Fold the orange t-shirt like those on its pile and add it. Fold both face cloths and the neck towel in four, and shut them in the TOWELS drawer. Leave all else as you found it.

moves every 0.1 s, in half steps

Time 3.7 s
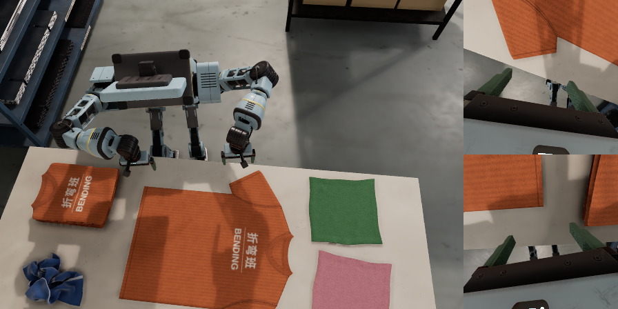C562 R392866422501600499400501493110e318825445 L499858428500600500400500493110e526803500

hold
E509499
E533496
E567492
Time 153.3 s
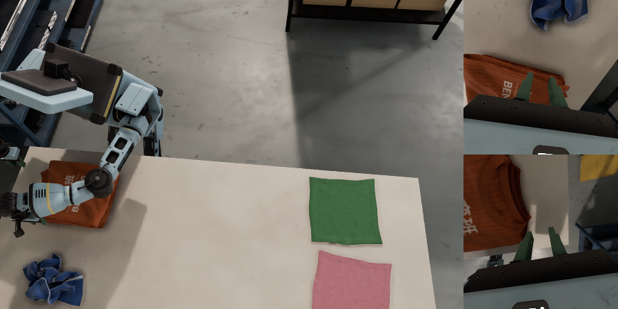C562 R260858422500600500400500503031e206819475 L300859358500600500400500503031e371818385

B518533549
B519535552
B519535552
B518533550
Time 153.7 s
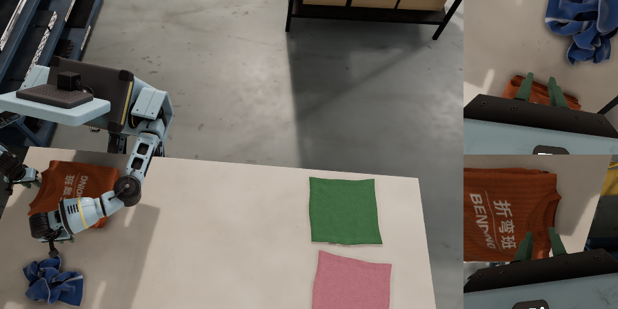C562 R284858397500600500401500488031e223819441 L334859339500600500401500488031e400818377

B516530546
B514526539
B511519530
B508513520
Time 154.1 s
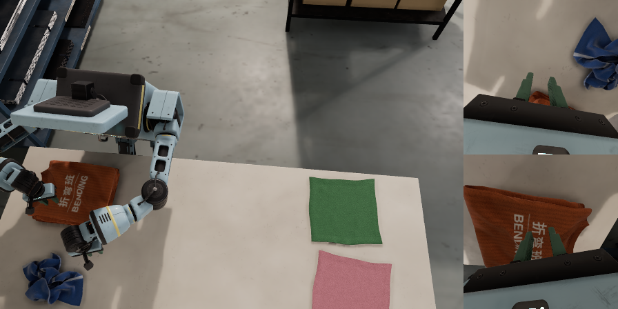C562 R306858380499600500403499476031e239819417 L362859329500600500403500476031e423818375

B503506509
hold
hold
hold
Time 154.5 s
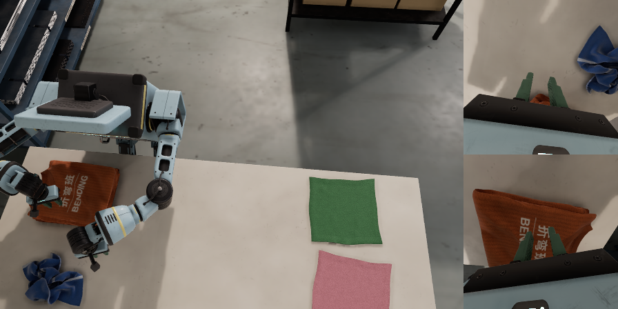C562 R308858379500600500403500475031e242819414 L365858329500600500403500475031e426818375

hold
hold
hold
hold
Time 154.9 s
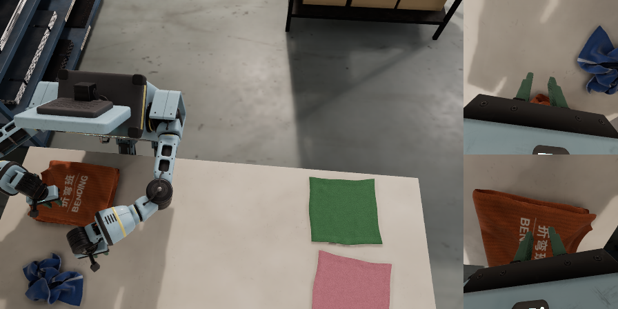C562 R309858378500600500403500475031e241819414 L365859329500600500403500475031e426818375

hold
R499502492500502500503 L510500503500502500503
R496504484500504500504 L523500510500504500500
R496506476500506500500 L538500516500506500500
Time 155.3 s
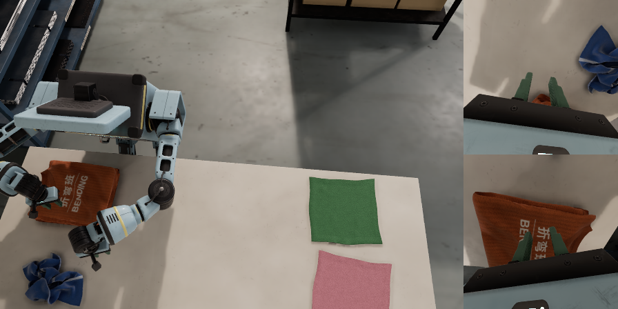C562 R308859377500600500403500476035e242819414 L368859329500600500403500476034e429818375

R493508467500508500503 L548500519500508500500
R492510459500510500500 L560500522500510500500
R492510455500510500503 L567500526500510500503
R491510453500510500500 L569500529502510500500
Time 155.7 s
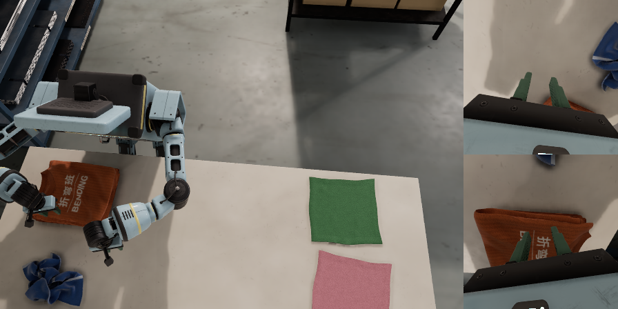C562 R306861369500600500401500483041e244820412 L380859334500600499402500483037e443820376

R489512453498512500500 L571500529502512500500e574502519
R489512453498512500500 L569500527500512500500
R489512453500510500505 L569500527500510500503
R489512451500510500500 L569502529502510500500
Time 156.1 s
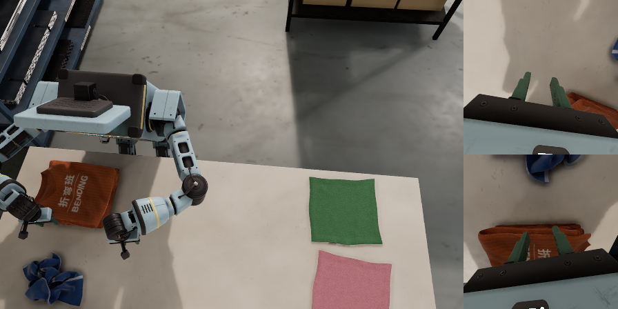C562 R304863358500600500400500491046e247821409 L395859341500600500400500491040e459821381

R491510451498512500503 L569500527502512500500
R489510451498512500500 L571498527500512500500
R491512453500512500500 L571500529500512500500
R489512453500512500500 L569500529500512500500
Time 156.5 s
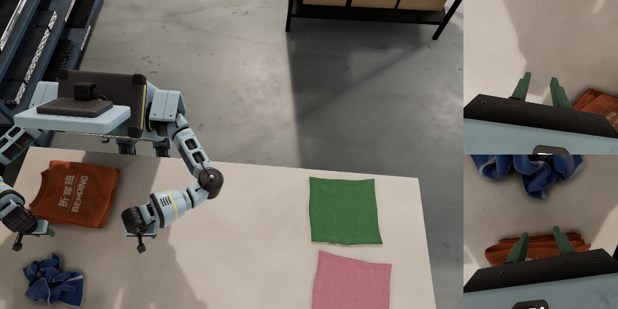C562 R302866348500600500400500500049e251822405 L410859347499600500400499500040e473823388

R489510453500510502504 L569500527500510498504e556494541
R492510457498510502500 L563500524502508498500
R492508463498508500500 L552500521502508500500
R493506473498506500500 L540500516500508500500
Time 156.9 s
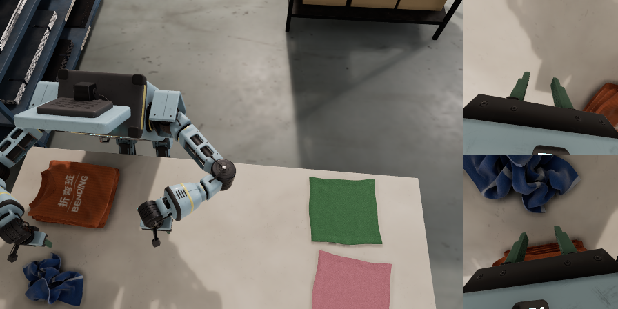C562 R300868338500600500400500507053e256822402 L424859352500600500400500507044e484822397

R496504480500506500500 L527500511
R499502490 L515500507500502500500
L504500502
hold
